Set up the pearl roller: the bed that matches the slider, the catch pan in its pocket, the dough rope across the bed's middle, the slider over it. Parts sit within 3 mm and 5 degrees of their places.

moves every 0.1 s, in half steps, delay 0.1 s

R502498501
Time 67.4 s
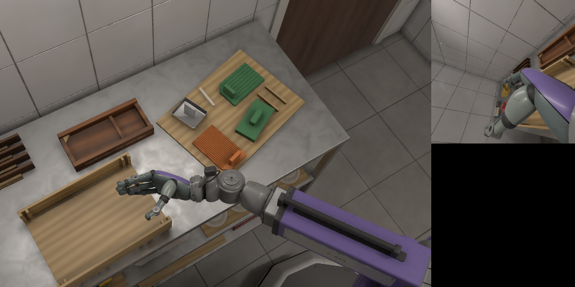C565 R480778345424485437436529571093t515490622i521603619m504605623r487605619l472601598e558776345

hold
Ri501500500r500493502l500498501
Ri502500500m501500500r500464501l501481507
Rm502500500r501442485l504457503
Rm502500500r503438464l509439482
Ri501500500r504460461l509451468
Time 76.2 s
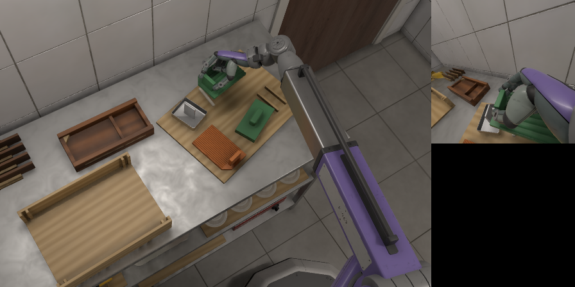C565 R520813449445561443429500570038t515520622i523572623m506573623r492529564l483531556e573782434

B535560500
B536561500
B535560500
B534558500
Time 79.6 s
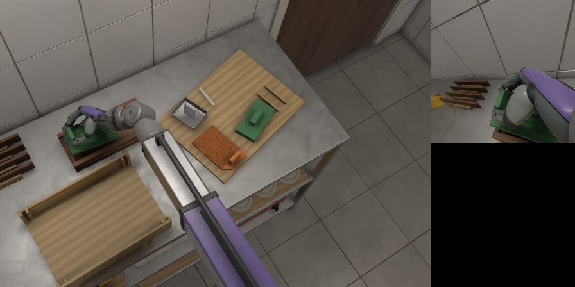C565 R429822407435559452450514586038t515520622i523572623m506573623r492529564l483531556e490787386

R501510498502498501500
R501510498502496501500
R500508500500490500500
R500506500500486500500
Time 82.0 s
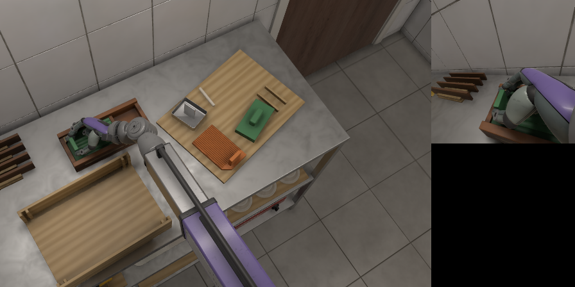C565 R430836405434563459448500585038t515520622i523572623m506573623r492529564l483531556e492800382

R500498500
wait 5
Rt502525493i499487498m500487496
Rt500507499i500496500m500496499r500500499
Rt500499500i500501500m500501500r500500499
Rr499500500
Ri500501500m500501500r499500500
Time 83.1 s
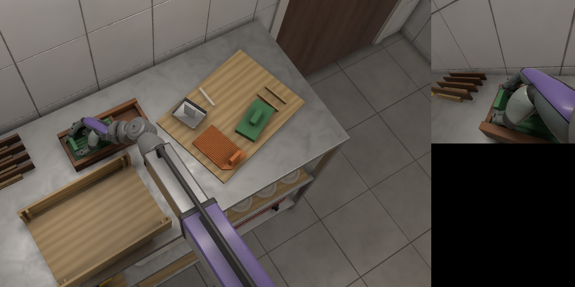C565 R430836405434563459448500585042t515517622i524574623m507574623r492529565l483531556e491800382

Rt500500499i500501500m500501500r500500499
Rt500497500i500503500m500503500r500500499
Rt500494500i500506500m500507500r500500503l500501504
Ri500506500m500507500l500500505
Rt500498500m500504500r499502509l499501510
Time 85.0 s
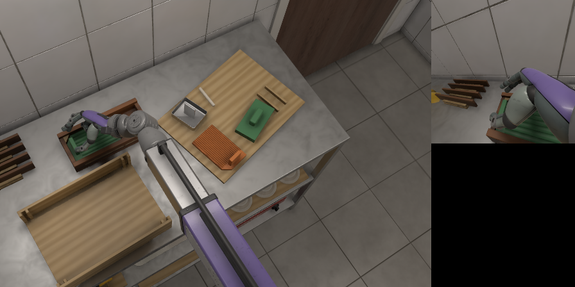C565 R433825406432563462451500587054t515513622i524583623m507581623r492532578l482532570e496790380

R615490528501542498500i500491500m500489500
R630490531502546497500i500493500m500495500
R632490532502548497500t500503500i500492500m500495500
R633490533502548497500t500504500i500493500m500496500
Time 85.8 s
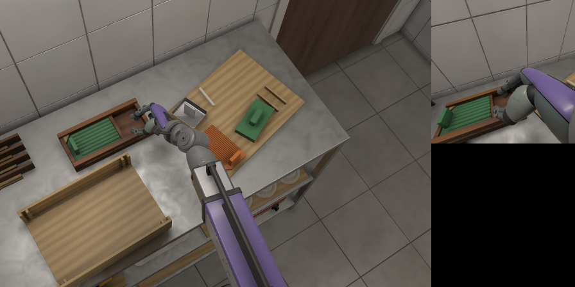C565 R479822420425566506508500600025t515527622i524566623m507566623r492532578l482532570e527786365

R622492533499546494500t500502500i500501500m499500500r500500499l501500500
R615494531499546494500m500501501l500500501
R610496532500544496500i500502500
R598500532499540497500l500500501
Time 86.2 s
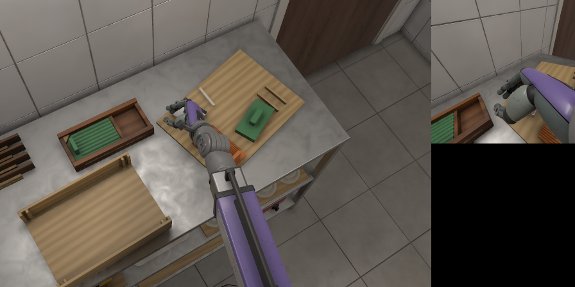C565 R503821427432568527537500593021t515529622i524566623m506565623r492532578l482532570e536784363

R586508533499536497500
R559518530499528497500
R536524525499520497500
hold
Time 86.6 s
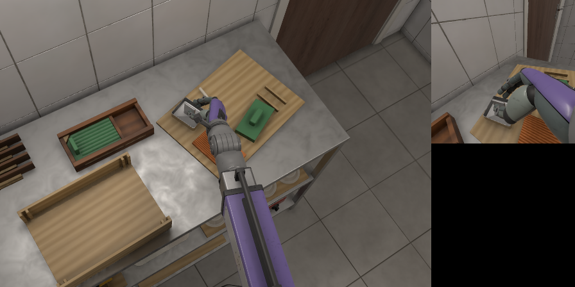C565 R518824434440569541556500583022t515529622i523566623m507566623r492532578l482532570e539786365

R504506505
R500500500
hold
hold
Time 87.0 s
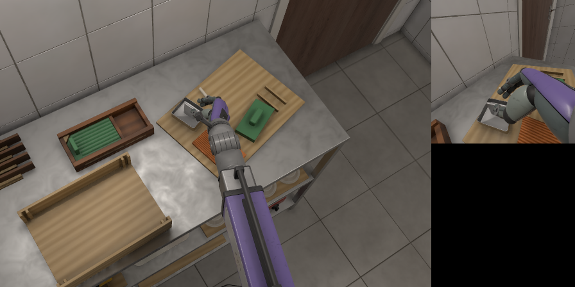C565 R519825434441569542558500582022t515529622i523566623m507566623r492532578l482532570e539786365

hold
R494514506
R486528510500502500500
R482536513
R482532513t500502500m500497500
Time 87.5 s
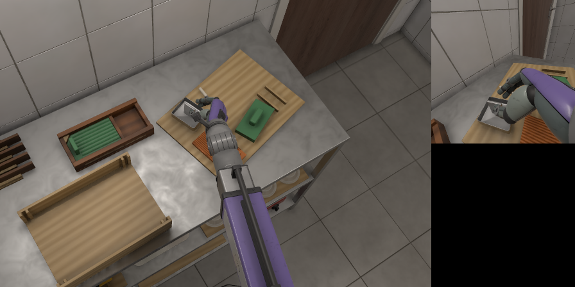C565 R517829436441569542558500581022t515529622i523566623m507566623r492532578l482532570e537790367

R485530512t500504500i500497500m500496500
R486528510
R491518506
Rt500503499i500501500m500498499
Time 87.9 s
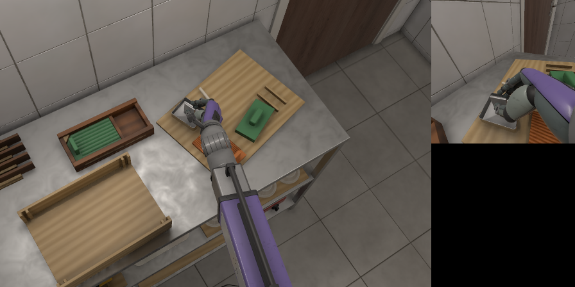C565 R514834438441569542559500581015t515533622i523563623m507562623r492532578l482532570e535795370

Rt500507497i500498499m500496498r500499497l501500498
Rt500501500i501500500m500498500r499500500l501500500
Rt500502501i500498500m500496500
Ri500500501m500497501r500500501
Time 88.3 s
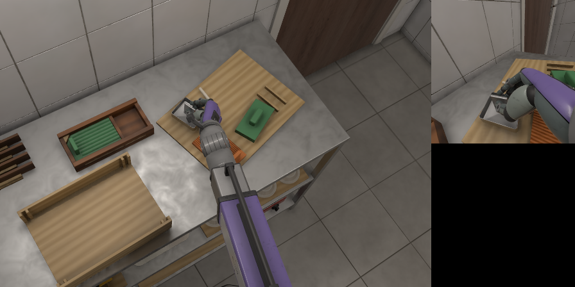C565 R514834438441569542559500581010t515536621i524563622m507559623r491531578l482532570e535795370

Rt500503501i500498500m500496500
Rt500504500i500497500m500495500
Rt500505500i500496499m500497500
Rt500500499m499500500
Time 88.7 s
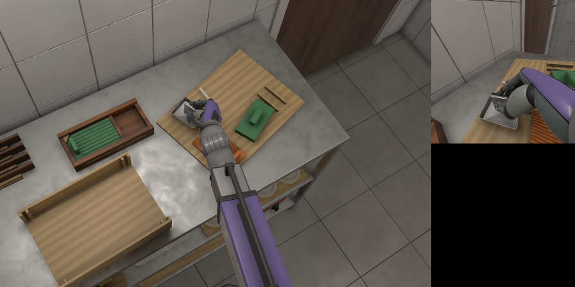C565 R514834438441569542559500581005t515538623i524559622m507556624r492531578l482532570e535795370

Ri500498499
Ri500501500m500500499
hold
Ri500502501
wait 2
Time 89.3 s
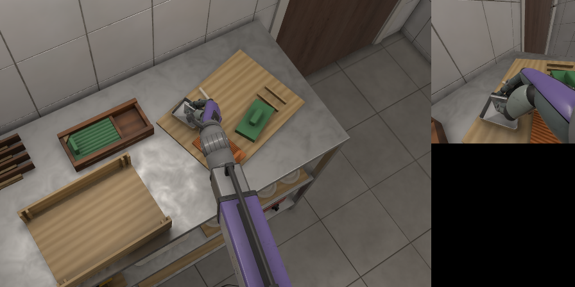C565 R514834438441569542559500581007t515537622i524560622m507557623r492531578l482532570e535795370

Rt500500501i500498500
Ri500496499
Ri500496499
Ri500496499
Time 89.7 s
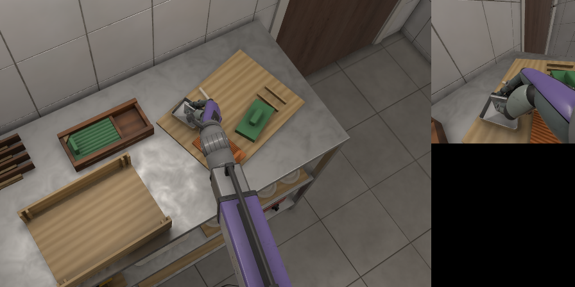C565 R514834438441569542559500581005t515536623i524556621m507557623r492531578l482532570e535795370

Rt500500499
Ri500497499
Rt500506498i499500500m500498499
Rt501512496i499499499m499495498r500499497l501500498
Rt502516494i499496499m499493497r500499496l501499496
Rt502514495i499494498r500499496l502499496
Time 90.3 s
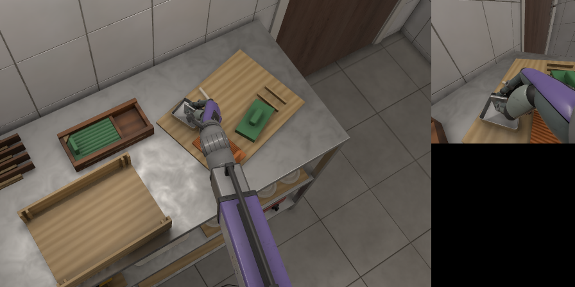C565 R514834438441569542559500581003t515539622i523556621m506556623r492531577l482532569e535795370

R500488500t501512496r500499496l502499496
R498476499r500499496l502500496
R498460499r500499496l501499496
R501452498t502512495r500499496l501499496
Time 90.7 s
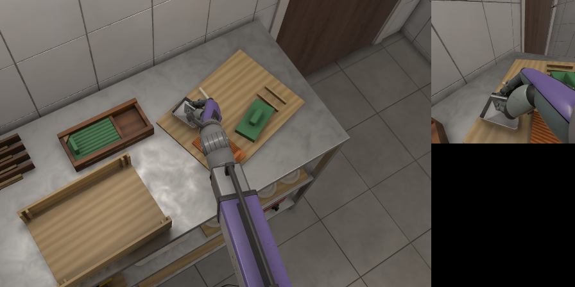C565 R514832438441569542559500581002t515539622i523556621m506556623r492530573l484531563e535792369

R501450498r500499496l500500497
R501458498
R500474500r500499496l500500498
hold
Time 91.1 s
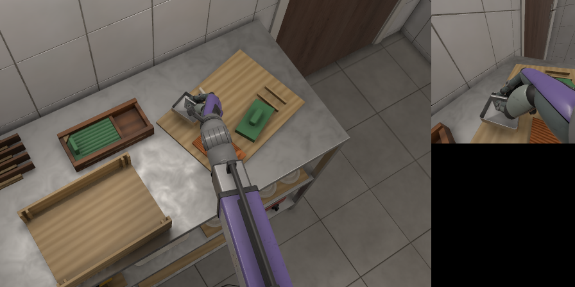C565 R514823438441569542559500581002t515539622i523556621m506556623r492529569l483530560e535785369

Rr500500496l500501498
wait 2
Rt501512495r500500497
R498494499
R490476496498502499500
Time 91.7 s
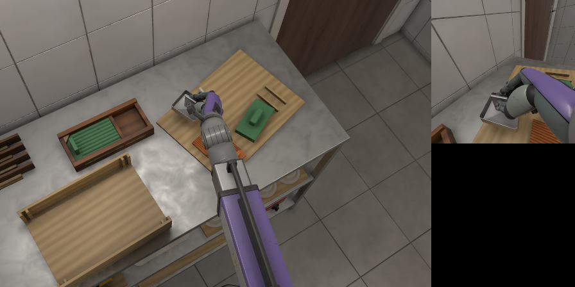C565 R514823438441569542559500581002t515539622i523556621m506556623r492528564l483531557e535785369

R475456494497506498500
R445448486495512497500
R413452480492520497500
R386468474489528498500
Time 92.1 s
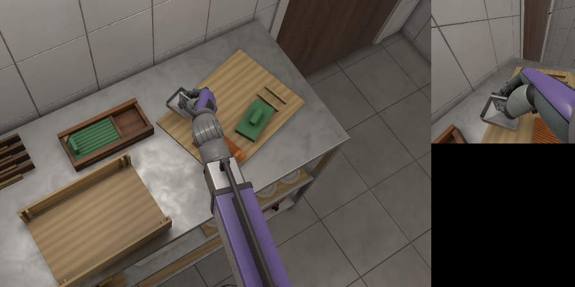C565 R505815436446572544564502577002t515539622i523556621m506556623r492528564l483531557e524777367

R374482474489530498500
R374496474489530498500
R380506476488528500500
R392518476488526500500
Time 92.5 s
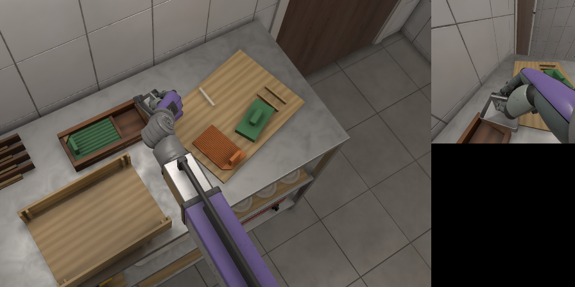C565 R482813431456576549578506562002t515539622i523556621m506556623r492528564l483531557e497774366

R409528480490520501500
R439538487493514500500
R468538494
R490526496
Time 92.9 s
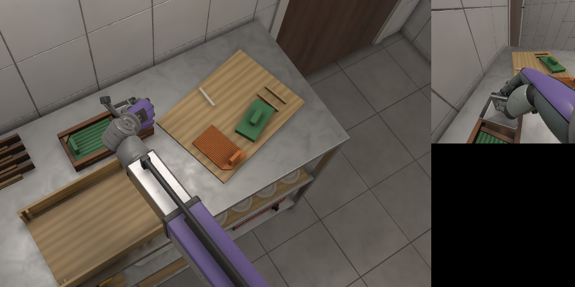C565 R468820429461578549585509553002t515539622i523556621m506556623r492528564l483531557e481778367

R499512497t501511496m500492496
R503500499
hold
hold
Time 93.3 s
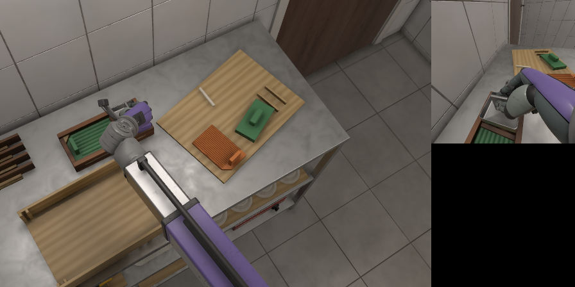C565 R468822429461578549584509553002t515539622i523555621m507555622r492528564l483531557e481779367

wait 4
R503498499499500502500
R504502500496500502500
R503504502495500504500
R501508503
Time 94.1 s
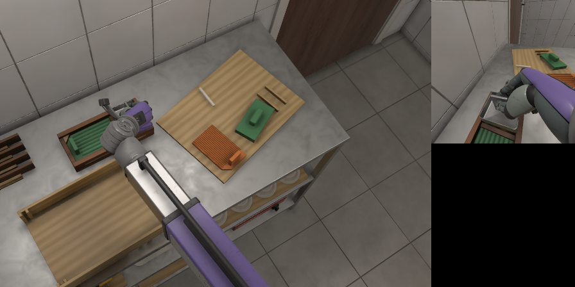C565 R468822429460578548584510553002t515539622i523555621m507555622r492528564l483531557e481779368

R498508503
R498510503502500501500
R497510505503500502500
R501510503505500503500
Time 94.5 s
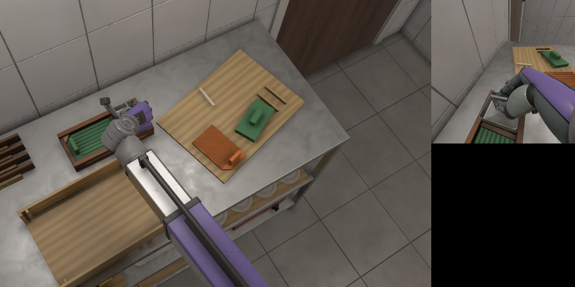C565 R468824430459578548584512553002t515539622i523555621m507555622r492528564l483531557e481781369

R503510499507500504500
R506510494508502505500
R507510493510502506500
R508508495508500505500
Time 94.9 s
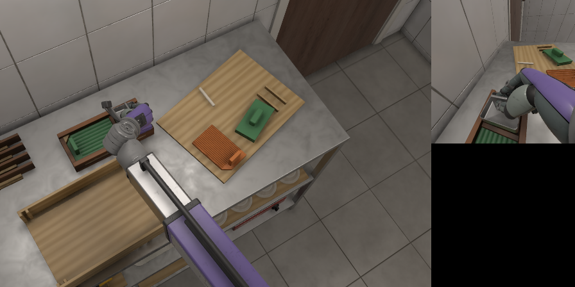C565 R468826430457574551584511553002t515539622i523555621m507555622r492528564l483531557e482784366

R509508496507500504500
R509508496506500502500
R508510495507502500500
R505510496508500498500
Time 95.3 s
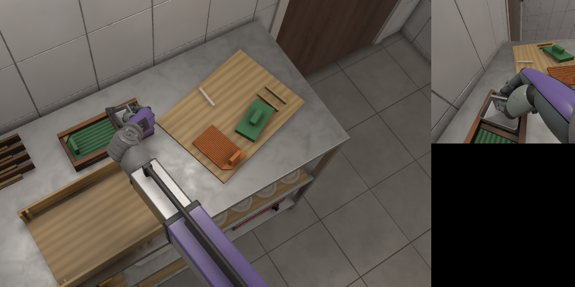C565 R469828429456571555584511553002t515539622i523555621m507555622r492528564l483531557e484788364

R502510497507500497500
R500510496505500496500
R499510494506502494500
R498510496
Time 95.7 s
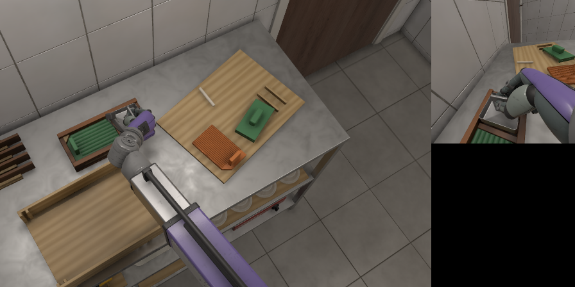C565 R469831429457569558584507554002t515539622i523555621m507555622r492528564l483531557e483791363

R498510496503500495500
R499510497502500497500
R499512497502500497500
R498512499502500497500
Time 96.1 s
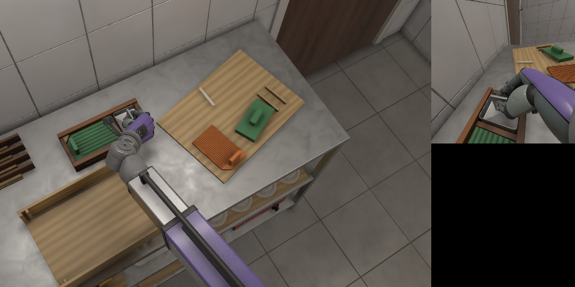C565 R469833428460569560585503553002t515539622i523555621m507555622r492528564l483531557e482794362

R497510498
R498508496501500498500
hold
hold
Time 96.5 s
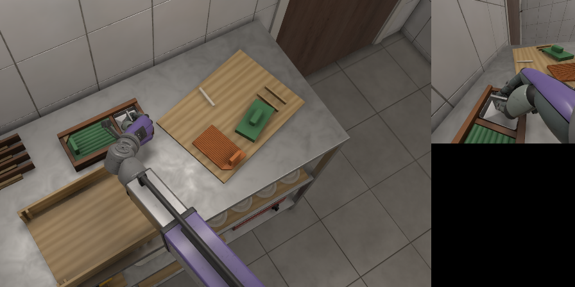C565 R468835428461569561585501553002t515539622i523555621m507555622r492528564l483531557e481796362

hold
Rt501508497i499496499m499495498
Rt500502499i500499499m500499499r500500499
Rt500499500i500501500m500501500r500500499
Rr499500500
Rt500499500i500503500m500501500r499500500
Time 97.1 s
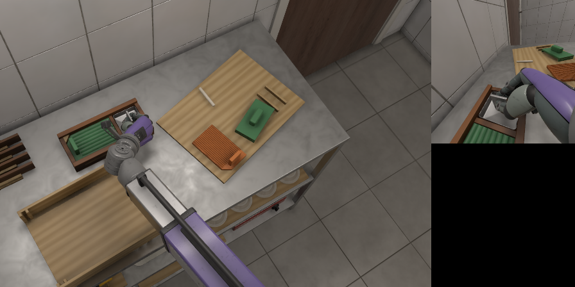C565 R468835428461569561585501553005t516537622i523557622m507557622r492528564l483531557e481796361

Rt500499500i501504501r500500499
R502498501t500497500i500503500m500503500r500500499
Ri500501500
Rt500497500m500504500r500500503l500500502
Rt500498500i500502500r500500505l500500504
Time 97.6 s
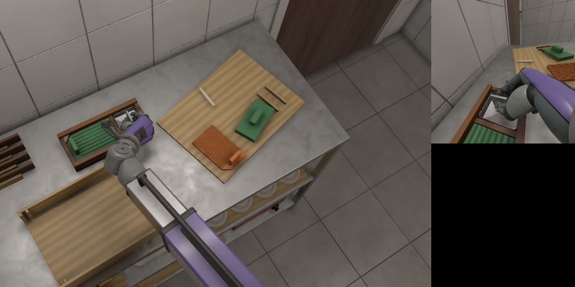C565 R469835428461569560585501553010t516535622i524560622m507559622r492528564l483531557e481796362

R501494498t500498500i500504501m499503500r499502508l500500509
R501476498t500496500i500507501m499505501r499501506l500500505
R501456498l500501508
R502444501i500502500m500503500r500501503l500501506
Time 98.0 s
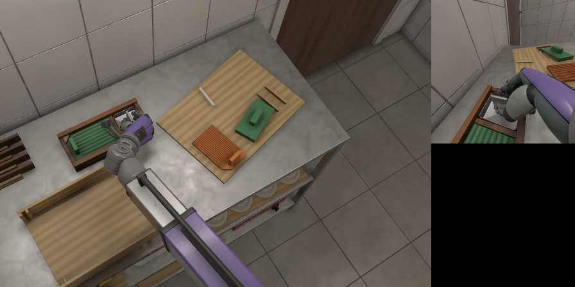C565 R469833428461569560585501553018t515531622i524565623m507564623r491530573l482531564e481793361

R502448501r500501503l500501506
R502468501r500501503
R501486498r500501502
hold
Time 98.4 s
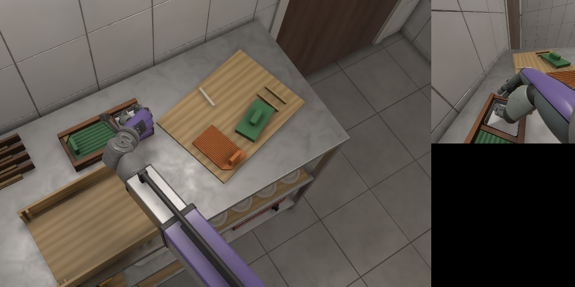C565 R469825428461570560585501553021t515530622i524566623m507566623r491531578l482532570e481787361

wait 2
Rt500498500i500502500m500499500
Rt499489502i499513501m499491495
Rt499476502i496526499m498482486
Rt500467500i493532496m499475473
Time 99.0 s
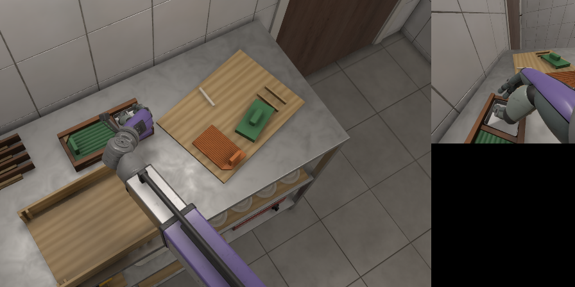C565 R469825428461569560585501553033t514520624i523578624m505557618r491531578l482532570e481787361

Rt501473499i494526495m501482473
Rt500481498i495514496m501488479
Rt500491498m501495489
Rm500497494
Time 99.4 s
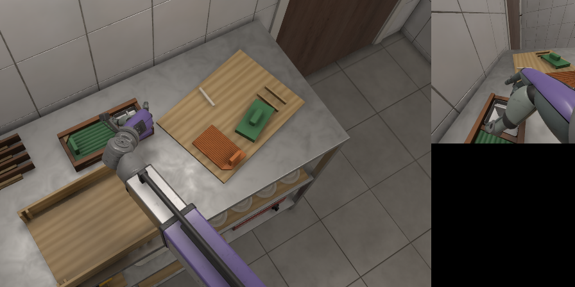C565 R469825428461569560585501553064t515491622i516603619m506537589r491531578l482532570e481787361

Rt500499499
R508498503498500499500t500503500i500497501m500500499
R520498510493500496500t500507500i500493502
R534496517490498494500t500510500i500491503
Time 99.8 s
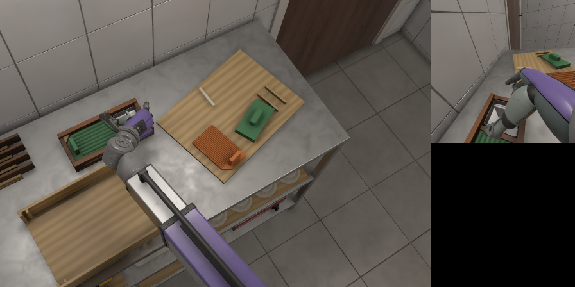C565 R470825428462571559585501553060t515493622i515600620m506536587r491531578l482532570e482786362

R543496522487498491500t500511500i500490502
R552496526483498489500t500510496i500491498
R560496529480498487500t500511489i500491492
R567496533479498484500t500510487i500491487
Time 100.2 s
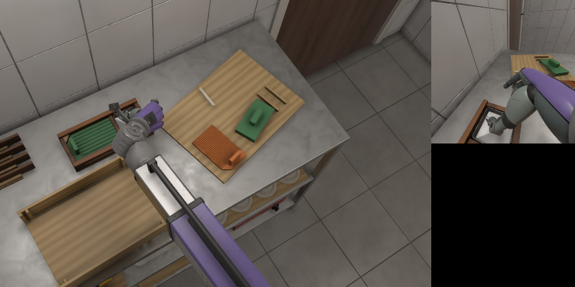C565 R481825434467580549584501555037t515509615i515586617m506536587r491531578l482532570e489783369

R568496534477498483500t501509489i501490486
R568496534477498483500t501509493i501490491
R568496534476498485500t501509495i501490496
R568496534478498486500t501510496i501490498
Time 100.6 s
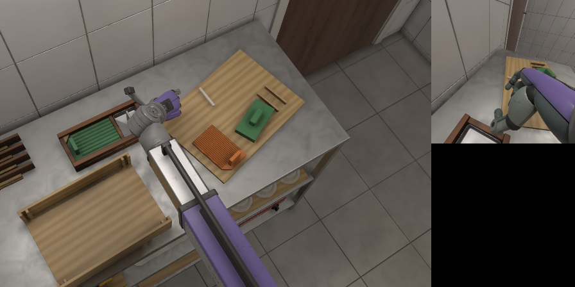C565 R492825439474589538583501556022t516519606i516575606m506536587r491531578l482532570e496778380

R566498535479498484500t501511497i501494499
R564502534479498484500t501504499i501494499
R562502533479498484500t501502500
R561504532481498485500i500497500
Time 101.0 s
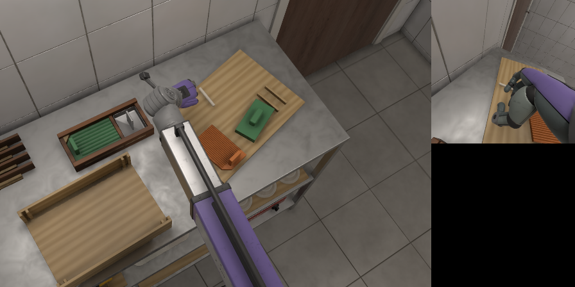C565 R505825445483595524582501557010t517527604i518568605m506536587r491531578l482532570e503775391

R559506530483498486500t500502500
R557510529483498486500t500499500
R554512527483498486500t500502499i501496499m500499498r500499498l500500499
R550516525484498488500t500501500i500499500m500500499r500500499l500501501
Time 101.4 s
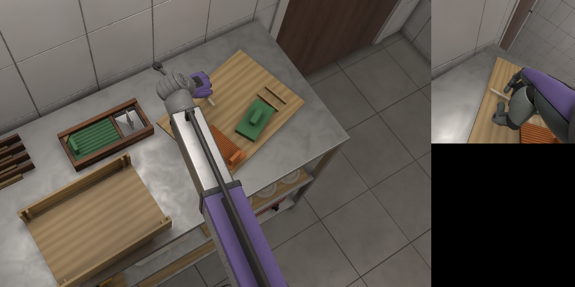C565 R516827451491599512581500558009t518527604i518566605m506536587r491531578l482532570e509775402

R545520522486498489500t500502499i500498499
R542524520488498490500t500501500i500501500m500501501
R536530518489498491500l500500501
R527534513491500492500
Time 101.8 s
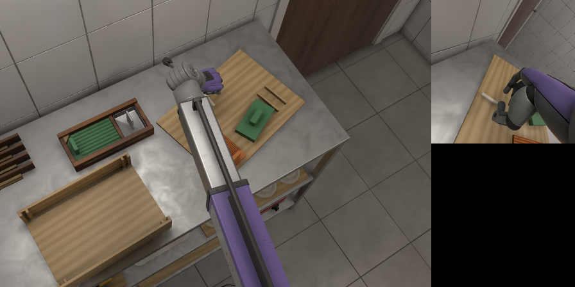C565 R525833455498600502580500560006t518530604i518565605m506536586r491532578l482532570e513779409

R521536508494500494500
R512532503497500498500
R504524500
R501516498
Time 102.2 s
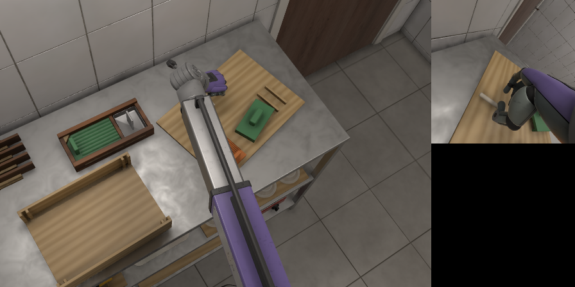C565 R527839456500600500580500560007t518530604i518566605m506537587r491532578l482532570e515784412

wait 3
R500498500
hold
hold
R498498499
hold
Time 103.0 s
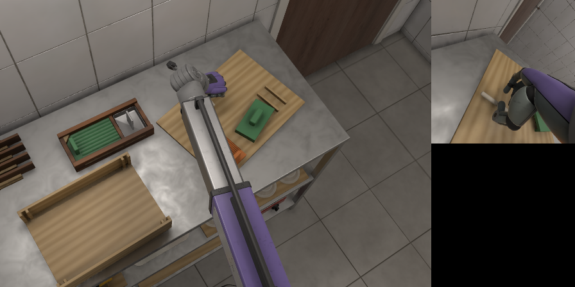C565 R527840456500600500580500560007t518530604i518566605m506537587r491532578l482532570e514786412

hold
hold
R501514498
R502530497
R502538497
